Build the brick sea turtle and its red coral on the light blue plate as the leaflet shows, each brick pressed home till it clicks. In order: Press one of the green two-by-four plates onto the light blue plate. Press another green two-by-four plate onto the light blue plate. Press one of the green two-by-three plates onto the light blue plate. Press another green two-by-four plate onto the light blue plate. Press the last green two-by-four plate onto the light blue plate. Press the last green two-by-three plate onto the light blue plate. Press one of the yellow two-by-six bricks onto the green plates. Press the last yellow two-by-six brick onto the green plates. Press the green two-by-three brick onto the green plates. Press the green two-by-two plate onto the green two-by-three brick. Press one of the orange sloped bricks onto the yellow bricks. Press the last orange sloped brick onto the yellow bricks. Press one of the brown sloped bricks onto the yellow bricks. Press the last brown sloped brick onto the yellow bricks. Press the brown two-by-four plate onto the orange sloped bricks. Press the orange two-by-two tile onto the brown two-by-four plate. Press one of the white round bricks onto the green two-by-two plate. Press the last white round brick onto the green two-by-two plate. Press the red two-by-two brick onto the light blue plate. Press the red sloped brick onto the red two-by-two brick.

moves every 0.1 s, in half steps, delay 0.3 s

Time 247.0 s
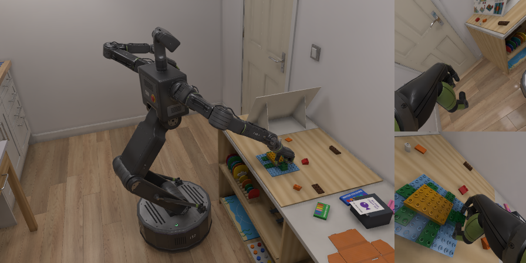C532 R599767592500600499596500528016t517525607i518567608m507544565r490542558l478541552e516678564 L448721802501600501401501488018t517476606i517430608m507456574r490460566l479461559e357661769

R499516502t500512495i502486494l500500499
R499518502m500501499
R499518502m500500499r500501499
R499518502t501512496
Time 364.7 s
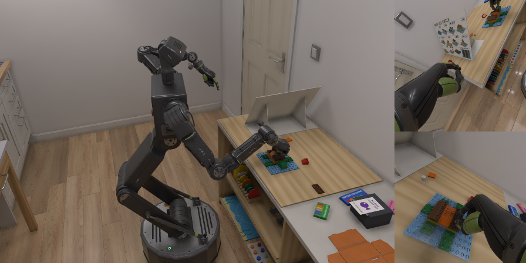C532 R594760606496598522597499526000t518543621i517553623m507544567r490540560l479540554e512747563 L511721740502600501405502531000t533422594i529390621m505459564r491462559l478463554e415663749

Rt499494501i499506502m500499505l501498507
Rt499494501m499500508
Rr500500502l500500503
Rm500500502r500500502
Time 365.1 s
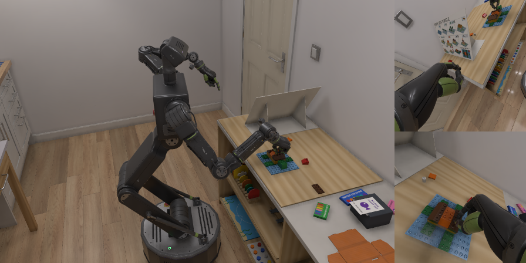C532 R594757607494598521597500526000t516538623i516557624m507543568r490540560l479540555e513746563 L512721741502600501405501531000t533422594i529390621m505459564r491462559l478463554e414663748

R501496498t500491500i499509500m500500502
R499482497t500486500i499514500r500500502
R499472497r500500502
R501476498
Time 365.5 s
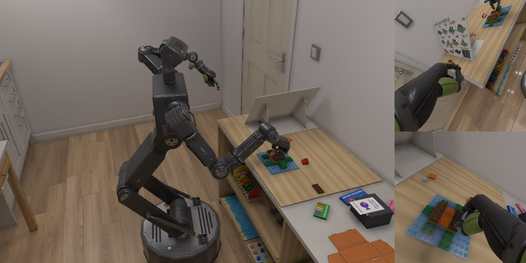C532 R594757607494598521597500526003t515534624i516560625m506543573r490540563l479539559e513746563 L512721741502600501405502531000t533422594i529390621m505459564r491462559l478463554e414663748

R500488500
hold
hold
hold
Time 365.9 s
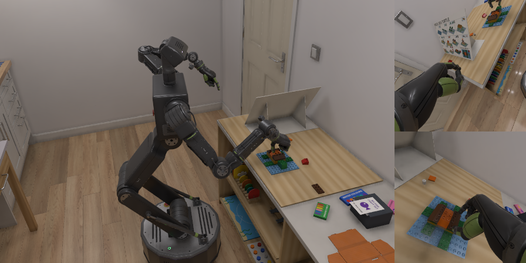C532 R594752606494598520597500526023t515520624i515574625m506543575r491540565l479539559e515745563 L512721741502600501405502531000t533422594i529390621m505459564r491462559l478463554e414663748

hold
Rt500498501i500503501
Rt500490502i500512502
Rt500479501i500522500
R499498497t500473499i500523499
Rt500477497i500520496
hold
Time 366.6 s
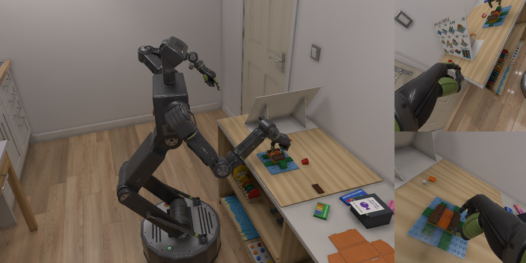C532 R594752607494598521597500526033t515514625i515582627m506543575r491540566l479539559e515745563 L512721741502600501405502531000t533422594i529390621m505459564r491462559l478463554e414663748

hold
hold
hold
hold
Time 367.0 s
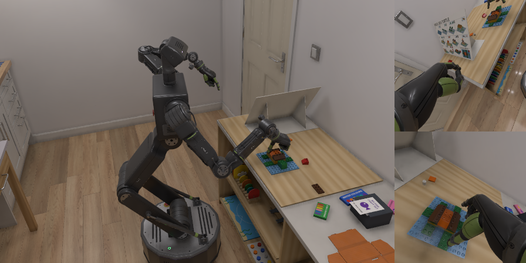C532 R594752607494598521597500526069t515489623i515602625m506543575r491540566l479539559e515745563 L512721741502600501405502531000t533422594i529390621m505459564r491462559l478463554e414663748

R519492470496500499500t500513501i500492500
R540486440492500497500t500517500i500489500
R557486416487502495500t500515498
R563494403480502495500t500511493i500489490
R568498396479500495500t501512485i501487482
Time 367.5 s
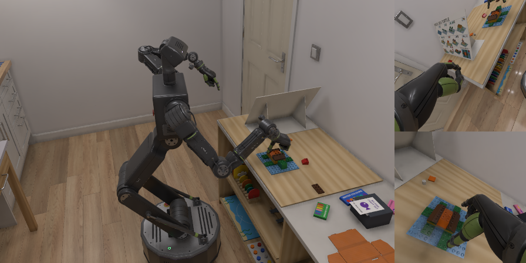C532 R597751603495598518597500526061t515494624i515597626m506543575r491540566l479539559e517742560 L512721741502600501405502531000t533422594i529390621m505459564r491462559l478463554e414663748

R567500398477500494500t501510486i501489484
R567500398475502492500t501509490i501494492
R567504398475502492500t500509494i501493496m500500499l500500499
R564520401477502494500t500504498i500497499m500501500l500500501
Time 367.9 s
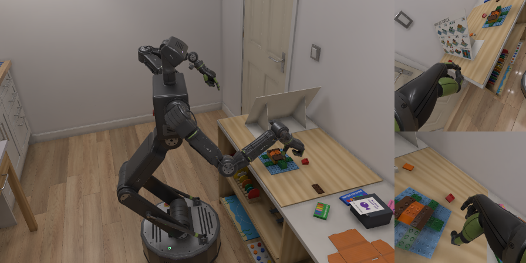C532 R611750582498600505597501525034t516513614i515579613m506543575r491540566l479539559e524734553 L512721740502600501405502531000t533422594i529390621m505459564r491462559l478463554e414663748

R559538408479502495500t501505498i501496498m500500499l500500499
R546562429483500494500t501499500i500501501m500500501l500500501
R531574454485500495500
R514566477t500498501
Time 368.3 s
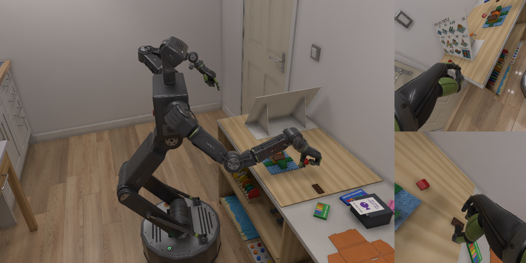C532 R625753560502599488597501524023t516521606i517573607m506544574r491540566l479539559e530725550 L512721741502600501405502531000t533422594i529390621m505459564r491462559l478463554e414663748

R505546493497500497500
R498526499m500500499
hold
hold
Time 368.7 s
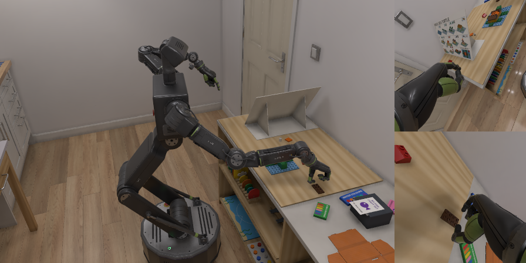C532 R631767551504598480597501523023t517520606i517574608m506543575r491540566l479539560e531724551 L512721740502600501405501531000t533422594i529390621m505459564r491462559l478463554e414663748

hold
R499512502
R501526503
R501532503
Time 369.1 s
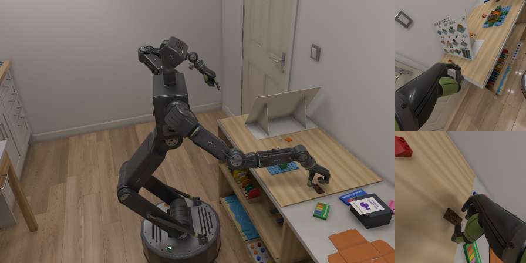C532 R631769551505598480597500523024t517520607i517574608m506543574r491540566l479539560e531725552 L512721740502600501405501531000t533422594i529390621m505459564r491462559l478463554e414663748

R502528501
R499522502
R499514502
R497510501
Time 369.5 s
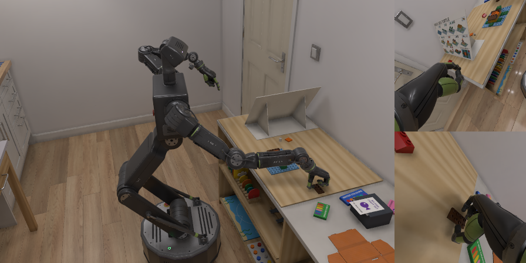C532 R632774552505598480597500523024t517520607i517574608m506543574r491540566l479539560e531725553 L512721740502600501405501531000t533422594i529390621m505459564r491462559l478463554e414663748

hold
R496510499i500502501
hold
Rt500505500i500496501
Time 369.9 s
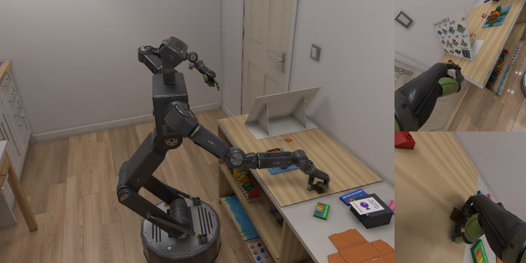C532 R632776552506598480597499523023t517520606i517573607m506543574r491540566l479539560e532725554 L512721741502600501405502531000t533422594i529390621m505459564r491462559l478463554e414663748

R496508499
R496506499
Rt500503500i500496501
Ri500496501
Rt500497500i500500501
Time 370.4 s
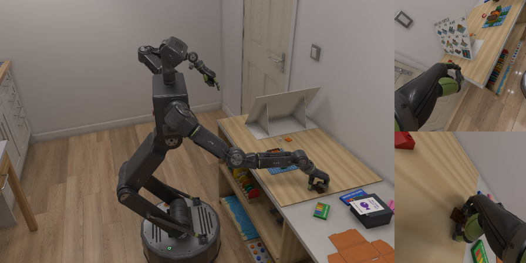C532 R632776552506598480597499523017t517524606i517570607m506543574r491540566l479539560e532725554 L512721741502600501405502531000t533422594i529390621m505459564r491462559l478463554e414663748

R494504498t500499499i500499500l500500499
Rt500502499i500497499m500500497r500500498l500500497
Rt501506498i501494498r500500497l501500497
Rm500500497
Rt501506499i501494499m500500497r500500497l501501497
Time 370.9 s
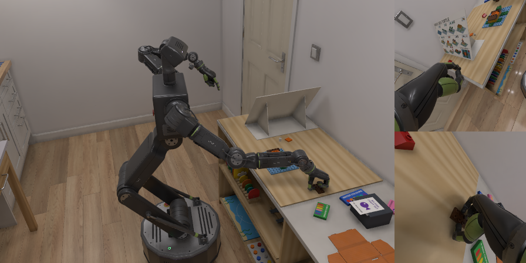C532 R632776552505598480597499523018t516524606i517569607m506543574r491540566l479539559e531725554 L512721741502600501405502531000t533422594i529390621m505459564r491462559l478463554e414663748

Rm500500497r500500497
Rm500500497
R497498497m500500497r500500497l500500498
R497470497
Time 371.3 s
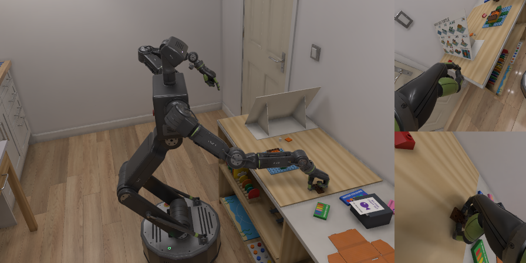C532 R632776552505598480597500523016t517525606i517568607m506543570r491540562l479540556e531725554 L512721741502600501405502531000t533422594i529390621m505459564r491462559l478463554e414663748

R493436495t500504498i500495498m500500497r499501497l500500498
R477404488500502500500t500503498i500497499l500501498
R455394478500506500500t500502499i500498500m500501499r499502499l500501499
R430404469502510501500i501497499l500501500
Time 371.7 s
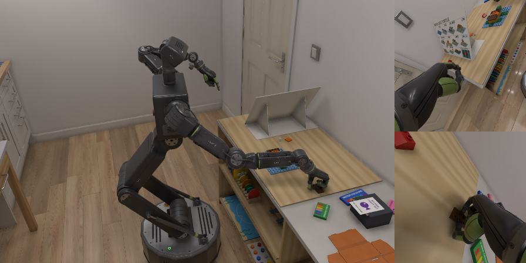C532 R632772552505598480597500523015t517525607i517567607m506543566r491540559l479540553e531725552 L512721740502600501405501531000t533422594i529390621m505459564r491462559l478463554e414663748

R410424460502512501500t500503499
R396448453502514501500i501495498m500500499
R388466451502514501500t500504498r500501499l500500499
R384480449501516503500t500505498i501494497m500501498
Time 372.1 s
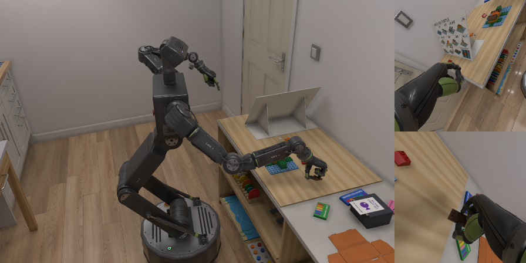C532 R620752547504598480598500518016t517526606i517568608m506544565r490542558l479541552e522729541 L512721741502600501405501531000t533422594i529390621m505459564r491462559l478463554e414663748

R382488449499516502500
R382496451499516502500t500506498i501492497r500501499l500501499
R382498451501516503500
R384500449501518503500
